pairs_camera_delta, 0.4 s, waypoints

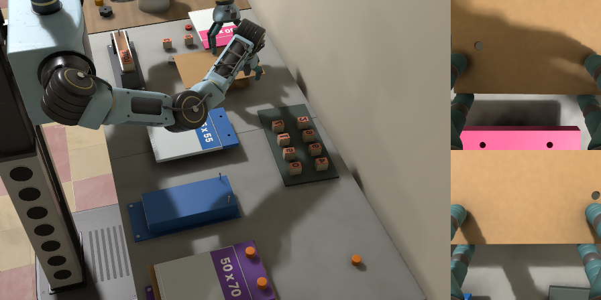R 38 -225 1620, -12 35 93, 96 -20 20, 99, tips 19 -58 131, 19 57 131, -19 57 131, -19 -57 131. L 15 -332 1720, 12 91 40, -96 21 -20, 98, tips 19 57 131, 19 -57 131, -19 -58 131, -19 57 131. Base. Camera 1101, 0 -69 -73

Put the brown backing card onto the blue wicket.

R: position x=-17 y=+9 z=-88 rotation rx=+0.1 ry=+0.0 rz=+0.3 thumb thumb_x=+0 thumb_y=+0 thumb_z=+0 index index_x=+0 index_y=+0 index_z=+0 middle middle_x=+0 middle_y=+1 middle_z=-1 ring ring_x=+0 ring_y=+0 ring_z=-1 | L: position x=-15 y=+12 z=-90 rotation rx=-0.3 ry=+0.2 rz=+0.2 grip=+1 thumb thumb_x=+0 thumb_y=+0 thumb_z=+0 index index_x=+0 index_y=+0 index_z=+0 middle middle_x=+0 middle_y=+0 middle_z=+0 ring ring_x=+0 ring_y=+0 ring_z=+0 | base forward=+0 left=+0 turn_left=+0.0
